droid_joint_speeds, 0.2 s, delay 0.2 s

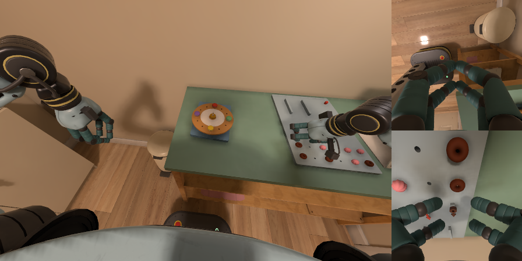R joints 107 90 -108 124 76 -71 -52, 452 -364 42, 39 0 -92, 2 100 1, 34, tips 19 -25 110, 19 25 110, -19 25 109, -19 -25 110. L joints 114 89 -93 134 -75 104 36, 323 315 127, 0 -1 -100, 98 -17 0, 0, tips 18 5 130, 19 -8 130, -19 -8 130, -19 5 130. Torso joints 563. Base. Camera 126 7 455, 60 6 -80, 11 -99 0

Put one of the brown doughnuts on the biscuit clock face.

[-0.01, 0.00, 0.00, 0.01, -0.01, 0.01, 0.02, 0.69, 0.000, 0.000, 0.000, 0.000, 0.000, 0.000, 0.000, 0.000, 0.000, 0.000, 0.000, 0.000, 0.00, 0.00, 0.00, 0.00, 0.00, 0.00, 0.00, 1.00, 0.000, 0.000, 0.000, 0.000, 0.000, 0.000, 0.000, -0.005, 0.000, 0.000, 0.000, 0.000, 0.000, 0.000, 0.000, 0.00]
